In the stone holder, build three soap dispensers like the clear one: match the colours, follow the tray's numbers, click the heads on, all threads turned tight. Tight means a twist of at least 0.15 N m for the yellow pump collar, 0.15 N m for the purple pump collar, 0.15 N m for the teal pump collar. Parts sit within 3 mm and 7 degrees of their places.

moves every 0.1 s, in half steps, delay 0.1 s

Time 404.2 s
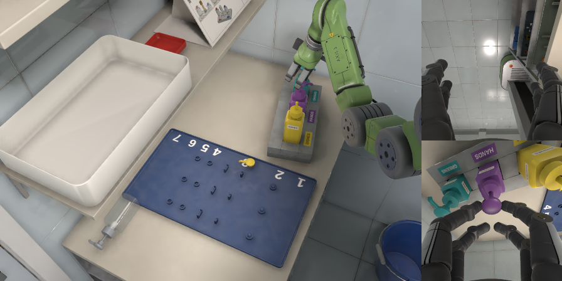C550 R550707485479597515441500419025t519480647i518521647m482513645r482487645e577675405 L433707281500600500551500586126t518574647i518426647m482426647r482574647e507662271

Rt500501500i500499500m500498499r500502499
Rt500499500i500500499m500497499
Rt500498500i500501500m500499500
Rt500498500i500502500m500501500r500499500
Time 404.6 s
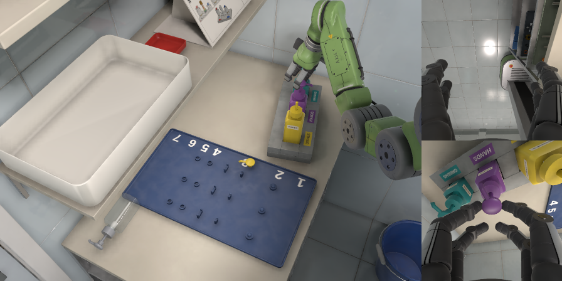C550 R550707485480597516436500423027t519479647i518522647m482512644r482487644e577675405 L433707281500600500551500586126t518574647i518426647m482426647r482574647e507662271

Rt500497500i500503500m500502500r500498500
Rt500496500i500504500m500508501r500492501
Rt500498500i500502500m500510502r500490502
Rm500510502r500491502
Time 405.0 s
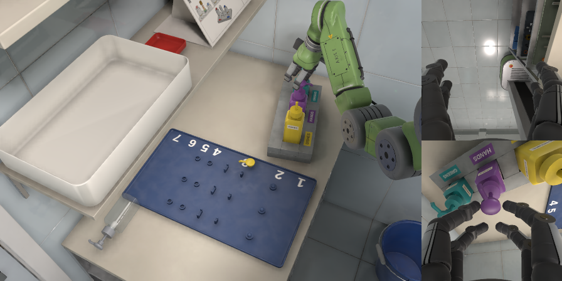C550 R550707485480597516436500423033t519475647i518525647m482515644r482485644e577675405 L433707281500600500551500586126t518574647i518426647m482426647r482574647e507662271

Rr500494501
Rm500504501r500496501
hold
hold
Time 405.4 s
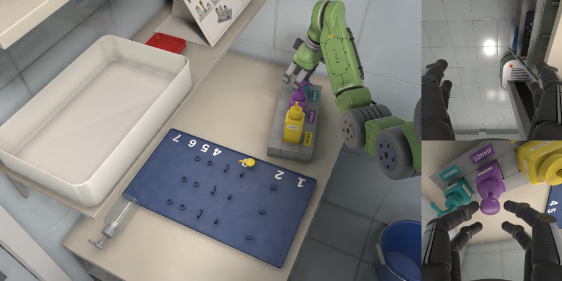C550 R550707485480597516436500423035t519475647i518526647m482524646r482476646e577675405 L433707281500600500551500586126t518574647i518426647m482426647r482574647e507662271

hold
hold
R502486496
R505474492500502500500t500499500m500501500r500499500
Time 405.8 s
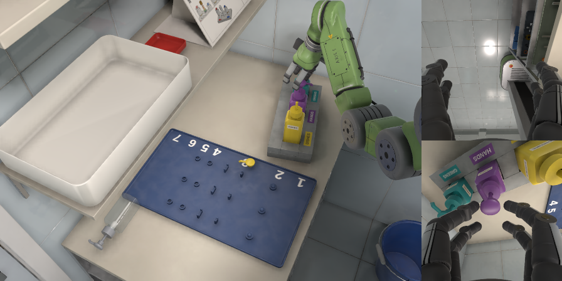C550 R550707485480597516436500423035t519475647i518526647m482525647r482475647e577675405 L433707281500600500551500586126t518574647i518426647m482426647r482574647e507662271

R505464488500508500500
R499464484500514500500
R490474481502524500500
R482488478500532500500
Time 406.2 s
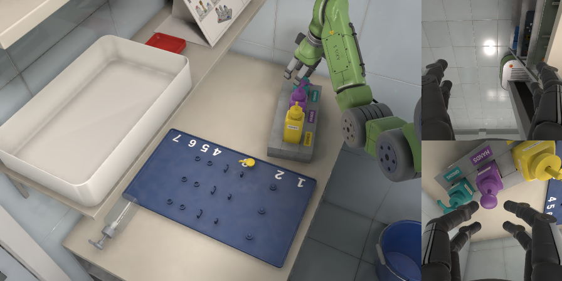C550 R551701484481597517432500427036t519474647i518526647m482526647r482474647e576674404 L433707281500600500551500586126t518574647i518426647m482426647r482574647e507662271

R476500478500536500500
R472506479500536500500
R472512477500536500500
R472512477500536500500
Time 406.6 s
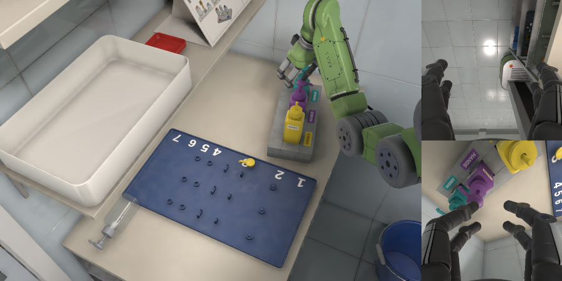C550 R546701479486597522416500446036t519474647i518526647m482526647r482474647e573677400 L433707281500600500551500586126t518574647i518426647m482426647r482574647e507662271

R472514477500536498500
R470518477498536498500
R468518475500536500500
R468520475500536500500
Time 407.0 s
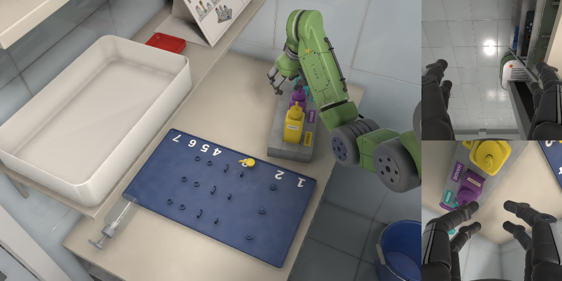C550 R540704475494597525404501471036t519474647i518526647m482526647r482474647e569679396 L433707281500600500551500586126t518574647i518426647m482426647r482574647e507662271

R468524475500536500500
R468522475500536500500
R468524473500536500500
R471526471500536500500
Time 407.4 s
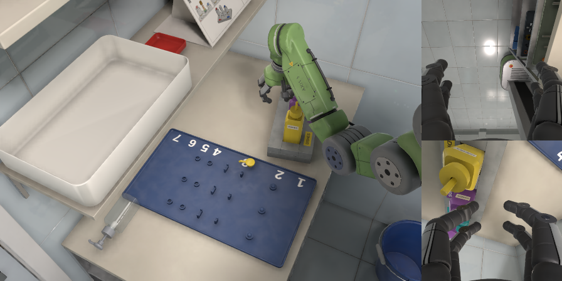C550 R532709470501597525400501497036t519474647i518526647m482526647r482474647e565681393 L433707281500600500551500586126t518574647i518426647m482426647r482574647e507662271

R473530469500536502500
R475532470500536502500
R477534470500536500500
R481534468500536500500
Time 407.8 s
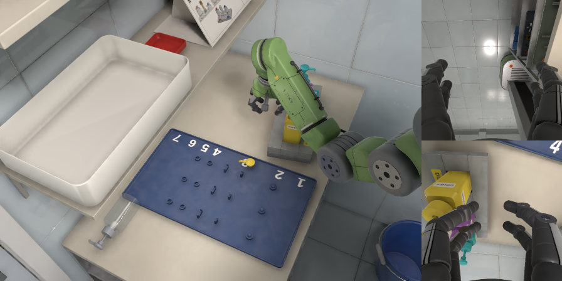C550 R526716464507597524403501524036t519474647i518526647m482526647r482474647e562683389 L433707281500600500551500586126t518574647i518426647m482426647r482574647e507662271

R481534466502536500500
R481536466502536502500
R483538466500536502500
R483536466500536502500
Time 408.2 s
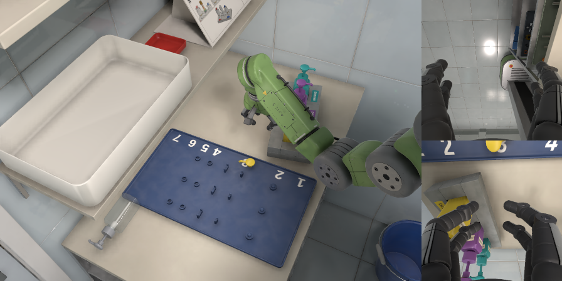C550 R522724457514597522413501549036t519474647i518526647m482526647r482474647e560685386 L433707281500600500551500586126t518574647i518426647m482426647r482574647e507662271

R483536466500536500500
R483538466500536500500
R483538466500536500500
R483538466500536502500
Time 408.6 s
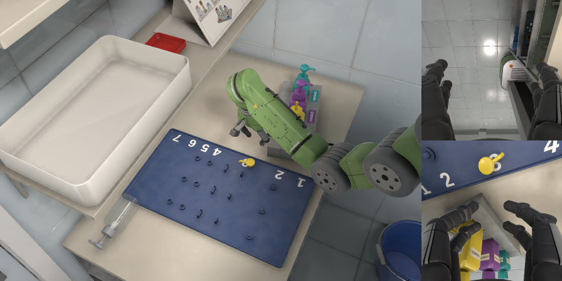C550 R518733449520597517432501573036t519474647i518526647m482526647r482474647e557686383 L433707281500600500551500586126t518574647i518426647m482426647r482574647e507662271

R483538466502536502500
R485536468502534500500
R488526475500526500500
R494518481500518502500
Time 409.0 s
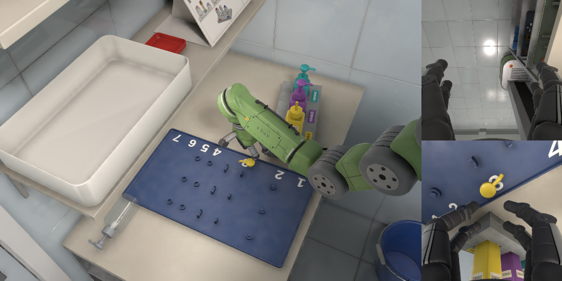C550 R514741443523596513451500587036t519474647i518526647m482526647r482474647e556686382 L433707281500600500551500586126t518574647i518426647m482426647r482574647e507662271

R499508490500510502500
hold
hold
hold
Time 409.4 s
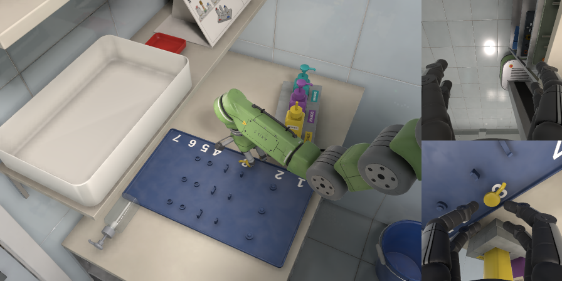C550 R513743441524597511458500591036t519474647i518526647m482526647r482474647e555686382 L433707281500600500551500586126t518574647i518426647m482426647r482574647e507662271

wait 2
R500500500
R502500502
R502498500
hold
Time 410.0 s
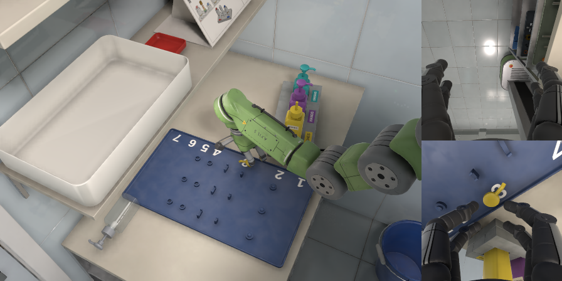C550 R513743441524597511458500591036t519474647i518526647m482526647r482474647e555686382 L433707281500600500551500586126t518574647i518426647m482426647r482574647e507662271

hold
R502506500500498500500
R504514500500496500500
R508524501500496500500
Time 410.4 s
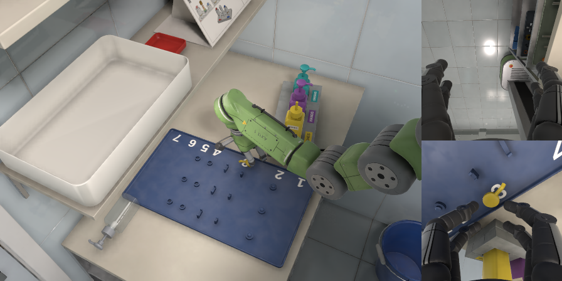C550 R513744441524597511457500590036t519474647i518526647m482526647r482474647e555686382 L433707281500600500551500586126t518574647i518426647m482426647r482574647e507662271

R510530501500494500500
R508526503
R506518503
R506508501
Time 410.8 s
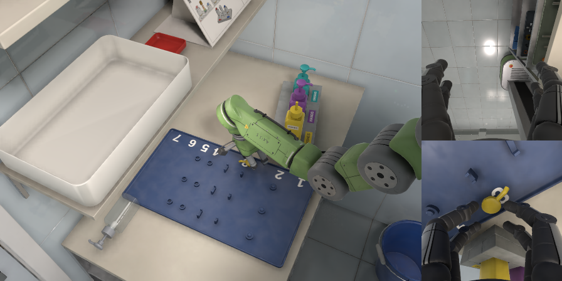C550 R515750442523597511455500589036t519474647i518526647m482526647r482474647e556687382 L433707281500600500551500586126t518574647i518426647m482426647r482574647e507662271

R504502498
hold
Rt500504500i500497500m500497500r500503500
Rt500506500i500495500m500494500r500505500
Ri500495500r500505500
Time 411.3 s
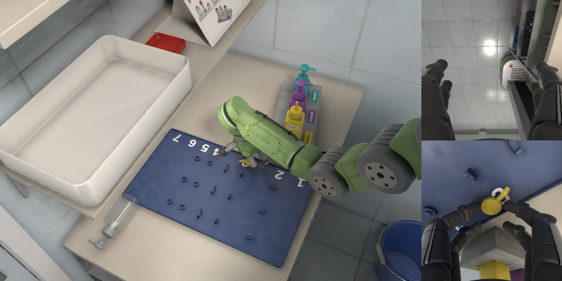C550 R515751442523597512455500589033t519476647i518524647m482525647r482475647e556687381 L433707281500600500551500586126t518574647i518426647m482426647r482574647e507662271

Rt500506500i500495500m500494500r500505500
Rt500501500i500499500m500494500r500505500
Rm500494500r500505500
Ri500500499m500494500r500505500
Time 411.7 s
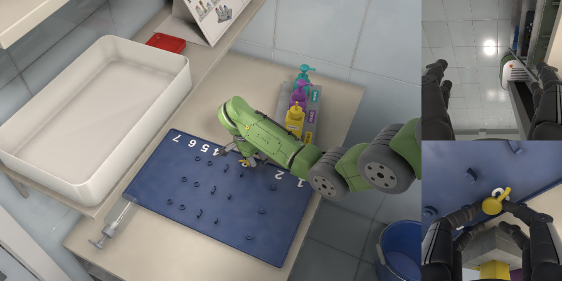C550 R515751442523597512455500589027t519479647i518522647m482517647r482481647e556687381 L433707281500600500551500586126t518574647i518426647m482426647r482574647e507662271

Rm500494500r500505500
Rm500494500r500505500
Rm500494500r500505500
Rm500494499r500505500
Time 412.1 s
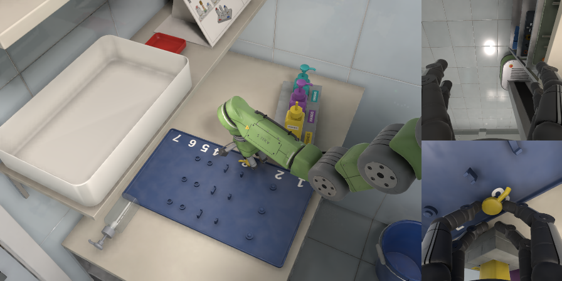C550 R515751442523597512455500589028t519479647i518523646m482511647r482487647e556687381 L433707281500600500551500586126t518574647i518426647m482426647r482574647e507662271

Rm500494499r500505500
Ri500500501m500496500r500505500
Rr500505500
Rt500505499i500495499m500496498r500505498
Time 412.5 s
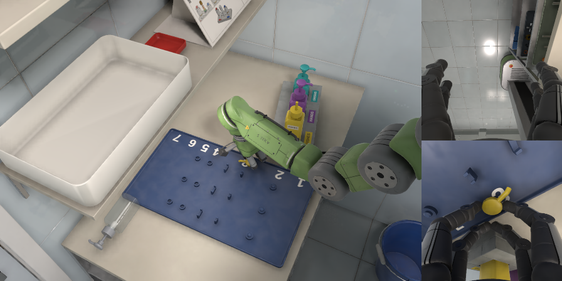C550 R515751442523597512455500589028t519479647i518524647m482506647r482492647e556687381 L433707281500600500551500586126t518574647i518426647m482426647r482574647e507662271

Rt500508498i500491497m500493496r500507496
Rm500492496r500507496
hold
hold
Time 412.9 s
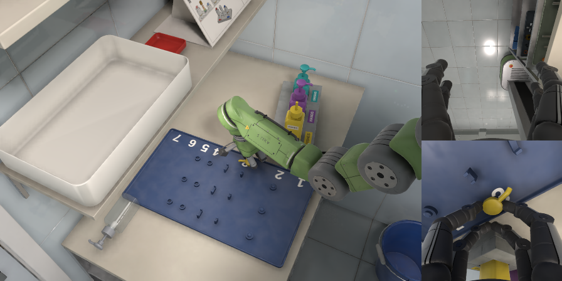C550 R515751442523597512455500589025t519481647i518522647m482505646r482493646e556687381 L433707281500600500551500586126t518574647i518426647m482426647r482574647e507662271

R502486498
R502470500500496500500
R506456503500484500500
R512450503500472500500
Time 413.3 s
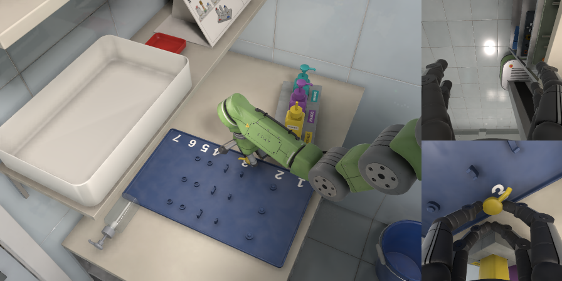C550 R515747442523597512452500588025t519481647i518522647m482505646r482493646e557687381 L433707281500600500551500586126t518574647i518426647m482426647r482574647e507662271

R514454503500464500500
R514462505500462500500
R514468505500462500500
R514470505500462500500
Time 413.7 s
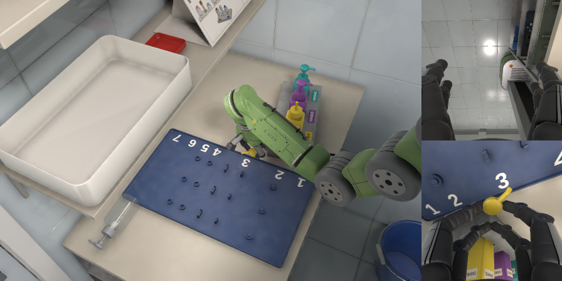C550 R517738443518597518431500572025t519481647i518522647m482505646r482493646e560689379 L433707281500600500551500586126t518574647i518426647m482426647r482574647e507662271

R512472505500462498500
R512472505500462498500
R514472505500462500500
R516474505500462500500
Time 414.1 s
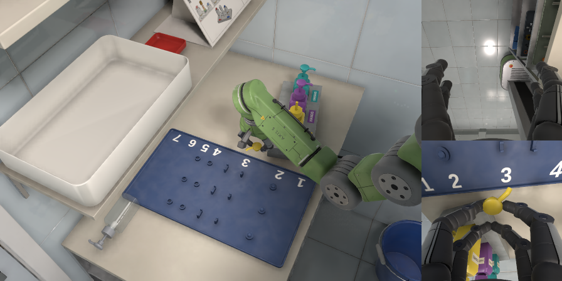C550 R519732445513597522413500550025t519481647i518522647m482505646r482493646e563690377 L433707281500600500551500586126t518574647i518426647m482426647r482574647e507662271

R514474505500462500500
R514474505500462500500
R514474505500462500500
R514474505500462498500
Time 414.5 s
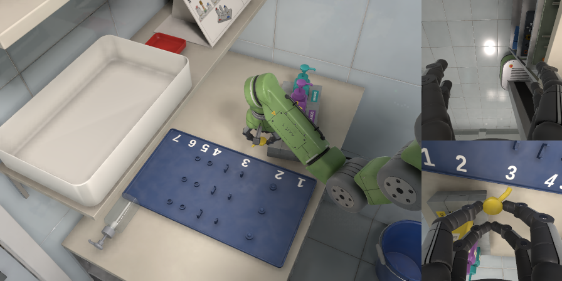C550 R522726446506597525403500523025t519481647i518522647m482505646r482493646e566691375 L433707281500600500551500586126t518574647i518426647m482426647r482574647e507662271

R513474507500462498500
R513474507500462500500
R514476505498462500500
R514474505500462500500
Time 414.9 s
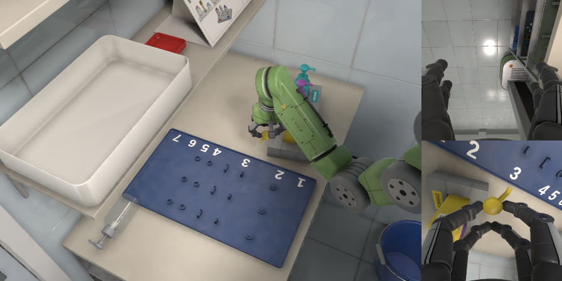C550 R524720448498597525400500491025t519481647i518522647m482505646r482493646e569690376 L433707281500600500551500586126t518574647i518426647m482426647r482574647e507662271

R514476505500462500500
R514476505500462500500
R513474507500462500500
R513476507500462498500
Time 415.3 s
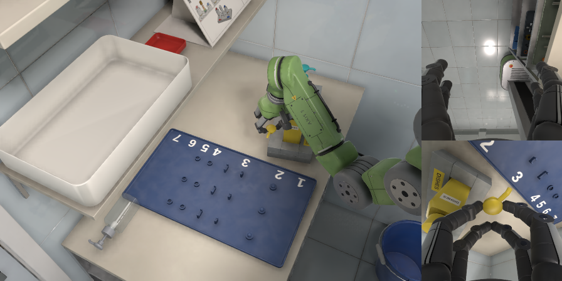C550 R527716449492597524406500467025t519481647i518522647m482505646r482493646e570690376 L433707281500600500551500586126t518574647i518426647m482426647r482574647e507662271

R514476505500462500500
R514476505500462500500
R514476505500462500500
R514478505500462500500
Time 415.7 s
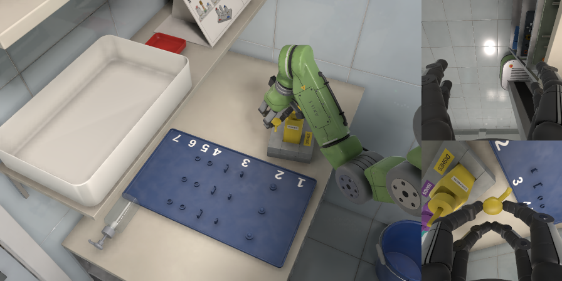C550 R529710451485597521421500439025t519481647i518522647m482505646r482493646e572687379 L433707281500600500551500586126t518574647i518426647m482426647r482574647e507662271

R514478505500462500500
R513478507500462500500
R515480507500462500500
R516480505500462500500
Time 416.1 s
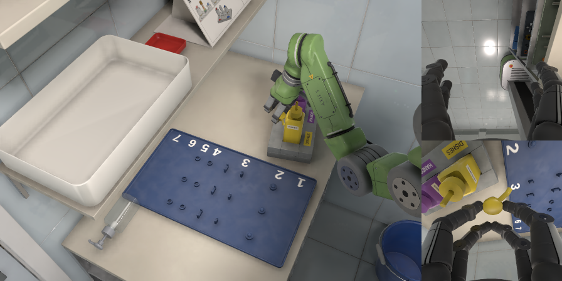C550 R531706452480597516438500421025t519481647i518522647m482505646r482493646e573685381 L433707281500600500551500586126t518574647i518426647m482426647r482574647e507662271

R514482505500462500500
R516482505500462500500
R516484505500462500500
R516484505500462500500
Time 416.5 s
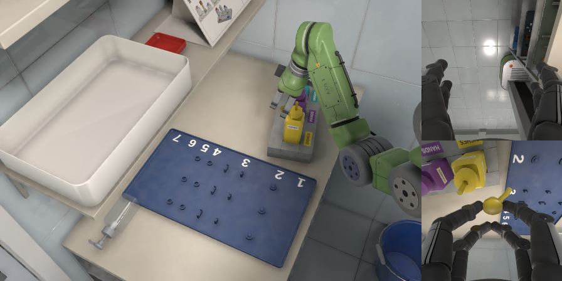C550 R534703453476597510463500407025t519481647i518522647m482505646r482493646e574681385 L433707281500600500551500586126t518574647i518426647m482426647r482574647e507662271

R515484507500462500500
R515484507500462500500
R516486505502462500500
R516488505502462500500
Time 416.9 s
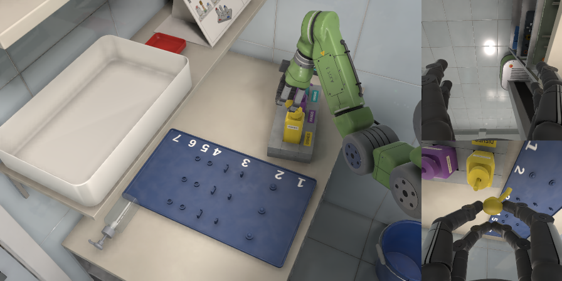C550 R537700455474597502491500400025t519481647i518522647m482505646r482493646e575675388 L433707281500600500551500586126t518574647i518426647m482426647r482574647e507662271

R516490505500460500500
R518490506500462500500i500493498
R518490506500462500500
R515492507500462500500
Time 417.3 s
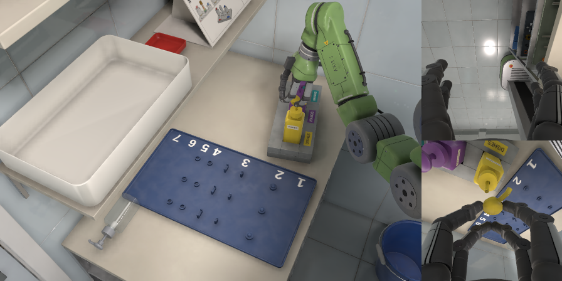C550 R540698456475597495519500402025t519481647i518523647m482505646r482493646e576668391 L433707281500600500551500586126t518574647i518426647m482426647r482574647e507662271

R514492505500468500500
R512494503500476500500
R508496501502488500500
R504498498502496500500
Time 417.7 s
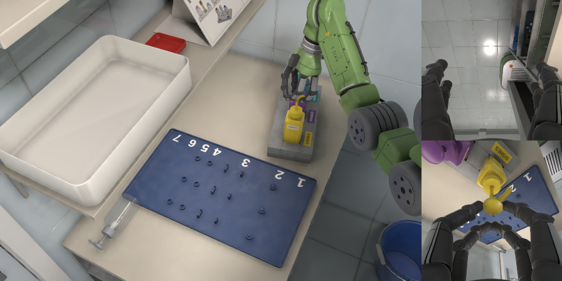C550 R543697458476597489540500408025t519481647i518523647m482505646r482493646e576662394 L433707281500600500551500586126t518574647i518426647m482426647r482574647e507662271

hold
R500498498
R500500498
R500508500
R500516500
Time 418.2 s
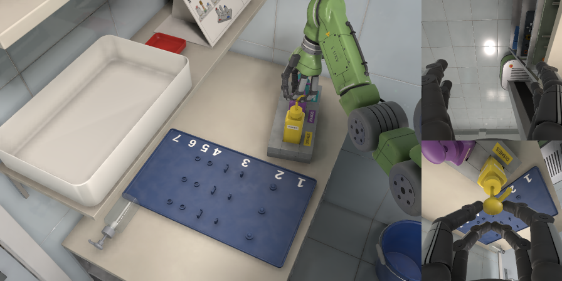C550 R543697458476597490541500409025t519481647i518523647m482505646r482493646e576662394 L433707281500600500551500586126t518574647i518426647m482426647r482574647e507662271

R500516500
R502514498e500504500
R502506498e500498500
Re500498502
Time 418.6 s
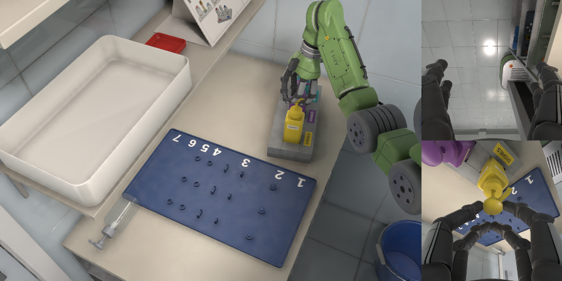C550 R543701458476597490541500409025t519481647i518523647m482505646r482493646e576664393 L433707281500600500551500586126t518574647i518426647m482426647r482574647e507662271

hold
hold
hold
R502504498
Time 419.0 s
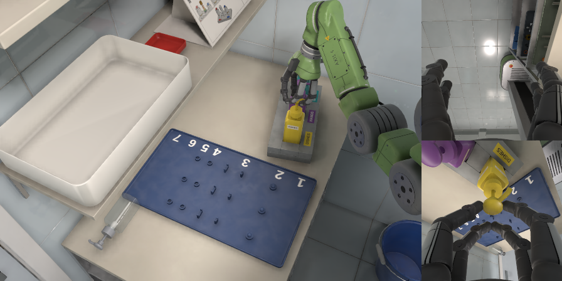C550 R543701458476597490540500409025t519481647i518523647m482505646r482493646e576664393 L433707281500600500551500586126t518574647i518426647m482426647r482574647e507662271

R502506498t500505498i500495499m500495498r500505498
R502504498t500502499i500498499m500498499r500502499
Rt500499500i500501500m500501500r500499500
Rt500498500i500501500m500501500r500499500
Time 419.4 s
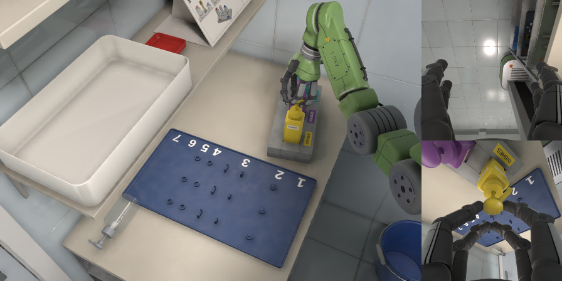C550 R543702458476597490540500409026t519481647i518524647m482505646r482492647e576665393 L433707281500600500551500586126t518574647i518426647m482426647r482574647e507662271

Rt500498500i500501500m500502500r500498500
Rt500497500i500502500m500503500r500498500
Rt500495500i500505500m500507500r500493500
Rt500493500i500507500m500516500r500484500
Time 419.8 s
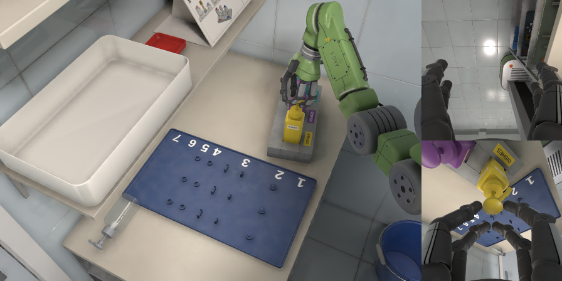C550 R543702458476597490540500409031t519478647i518525647m482508646r482490647e576665393 L433707281500600500551500586126t518574647i518426647m482426647r482574647e507662271

Rt500496500i500505500m500516500
Rt499500500i500501500
Rt500502500i500498500m500506500
Ri500496500
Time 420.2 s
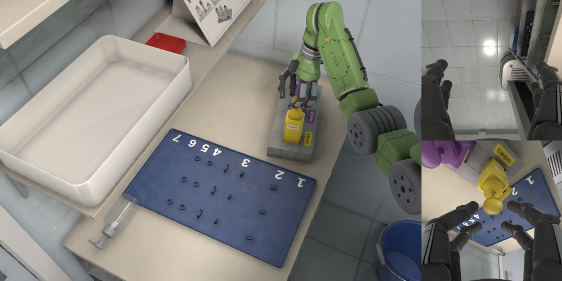C550 R543702458476597490540500409041t518474647i518530647m482524646r482475647e576665393 L433707281500600500551500586126t518574647i518426647m482426647r482574647e507662271

Ri500495500
hold
Ri500498500
hold
hold
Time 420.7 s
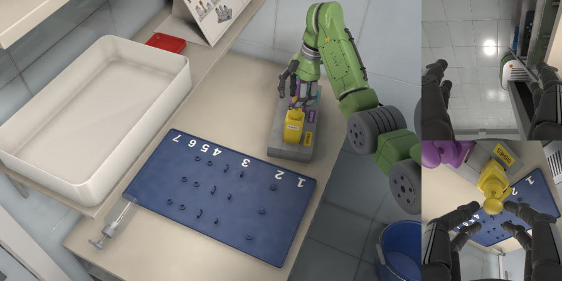C550 R543702458476597490540500409035t519475647i518525647m482525647r482474647e576665393 L433707281500600500551500586126t518574647i518426647m482426647r482574647e507662271

R500498496
hold
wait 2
R502492498
R502484496
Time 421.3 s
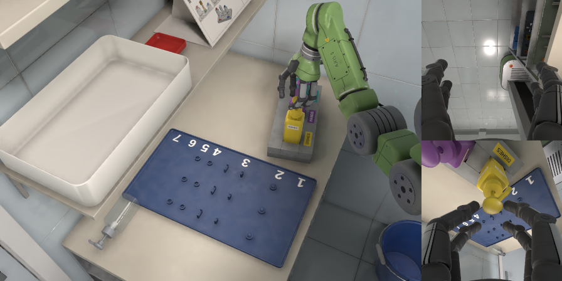C550 R543702458476597490540500409035t519475647i518525647m482525647r482474647e576665393 L433707281500600500551500586126t518574647i518426647m482426647r482574647e507662271

R502480496
R502480496
Re500472500
Re500478500
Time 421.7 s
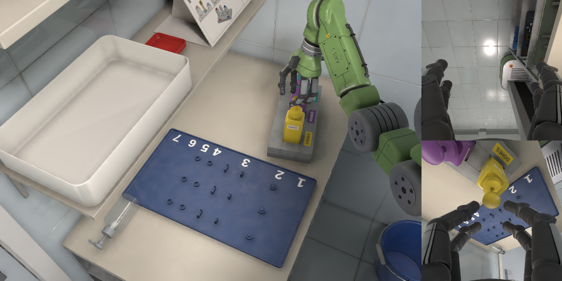C550 R543698457476597490540500409034t519475647i518525647m482525647r482474647e576662393 L433707281500600500551500586126t518574647i518426647m482426647r482574647e507662271

Re498484500
R500498498t500503500i500497500m500497500r500503500
Rt500506500i500495500m500495500r500505500
Ri500495500r500505500
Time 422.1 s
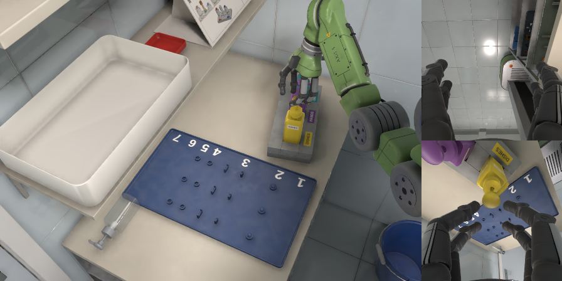C550 R543698457476597490540500409032t519476647i518524647m482524646r482476647e576661393 L433707281500600500551500586126t518574647i518426647m482426647r482574647e507662271

Rt500506500i500495500m500495500r500505500e500488502
Rt500506500i500495500m500495500r500505500
Rt500506500i500495500m500495500r500505500
Rt500506500i500495500m500495500r500505500
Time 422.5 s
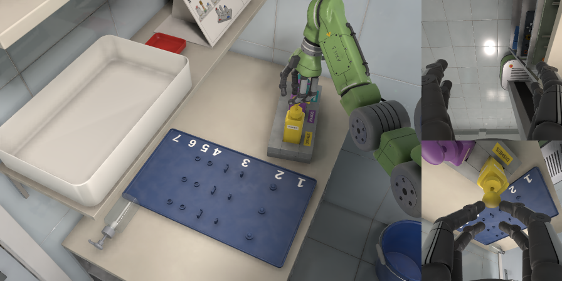C550 R543698457476597490540500409018t519484647i518518647m482518647r482482647e576660393 L433707281500600500551500586126t518574647i518426647m482426647r482574647e507662271

Rt500506500i500495500m500495500r500505500
Rt500506500i500494500m500495500r500505500
Rt500506500i500494500m500495500r500505500
Rt500505500i500494500m500495500r500505500
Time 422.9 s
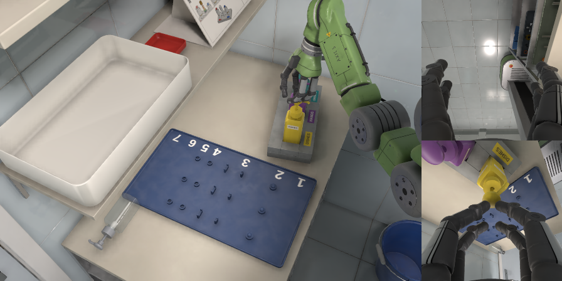C550 R543698457476597490540500409002t519493647i518511647m482511647r482488647e576660393 L433707281500600500551500586126t518574647i518426647m482426647r482574647e507662271

Ri500494500m500495500r500505500
Ri500494500m500495500r500506500
R502504498t500502499i500497499m500498499r500502499
R500510498t500505498i500493497m500495498r500505498
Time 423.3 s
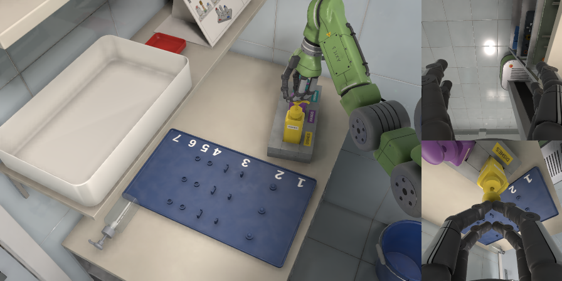C550 R543698457476597490540500409000t519494647i518508648m482507647r482493647e576660393 L433707281500600500551500586126t518574647i518426647m482426647r482574647e507662271

R500518498
R500524498t500515492i500479489m500481490r500519490
R500530498t500525485i500466478m500468479r500532479
R500530498t500529480i500460470m500462471r500538471
